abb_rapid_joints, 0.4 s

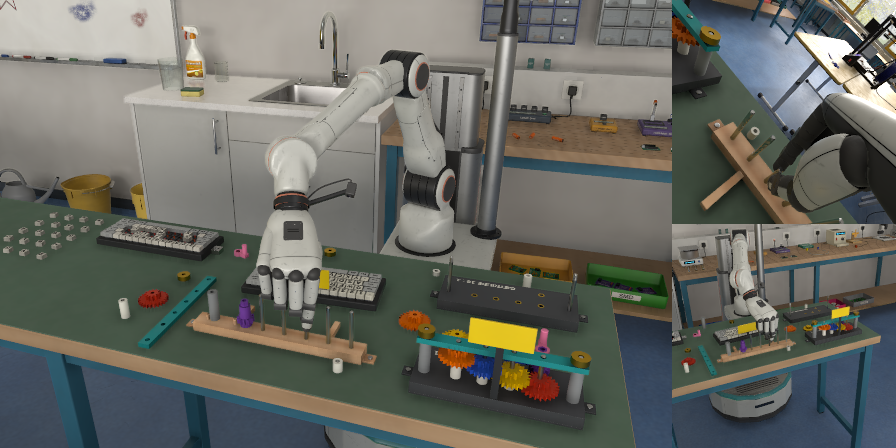R joints 18 21 89 22 51 -74, 724 -98 915, 5 1 -100, 93 38 5, 0, tips 21 52 176, 23 77 179, 9 62 97, -14 58 87, -31 57 78. Torso joints 361. Base. Camera 1560 249 1513, -86 -30 -41, -32 95 0
MoveAbsJ [17.7,20.6,88.7,22.5,51.0,-73.8], vmax, fine, tool0;
g_MoveTo 0.0;
Set_thumb [21.4,52.4,176.4];
Set_index [23.4,77.4,178.7];
Set_middle [9.0,62.5,97.1];
Set_ring [-14.3,58.3,86.7];
Set_little [-30.5,56.9,78.3];
Set_torso [361.4];
Set_base [0.0,0.0,0.0];

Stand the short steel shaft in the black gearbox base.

MoveAbsJ [17.4,19.1,86.4,19.2,54.5,-71.5], vmax, fine, tool0;
Set_thumb [23.4,67.6,172.4];
Set_index [25.4,63.0,173.4];
Set_middle [9.0,62.6,92.8];
Set_ring [-14.3,59.3,82.5];
Set_little [-29.6,58.0,75.1];
Set_base [-0.1,-0.2,0.0];
